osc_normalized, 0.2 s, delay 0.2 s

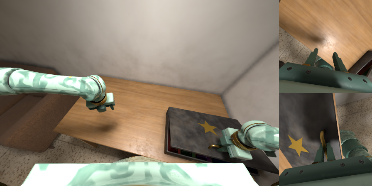R 194 -405 197, -1 -1 -100, -97 23 1, 10. L 363 176 293, 18 6 -98, 24 -97 -1, 49. Base. Head 0 50. Camera 105 0 731, 64 0 -77, 0 -100 0

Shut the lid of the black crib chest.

[-0.037, 0.005, -0.104, -0.001, 0.018, 0.004, 0.87, 0.000, 0.000, 0.000, 0.000, 0.000, 0.000, 0.11, 0.000, 0.000, 0.000, 0.000, 0.000]
